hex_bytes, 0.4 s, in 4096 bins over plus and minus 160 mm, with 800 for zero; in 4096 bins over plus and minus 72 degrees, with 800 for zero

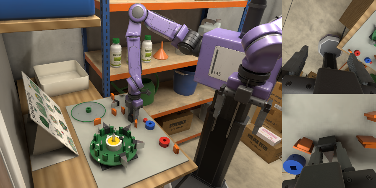R 6 733 965, 0 100 0, -66 0 75, 34. L 282 348 467, 0 100 0, -79 0 61, 94. Base. Camera 770, 4 52 85, 100 -7 0

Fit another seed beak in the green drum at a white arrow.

8017FF8127F5806800FFF800800800800800800000800800800
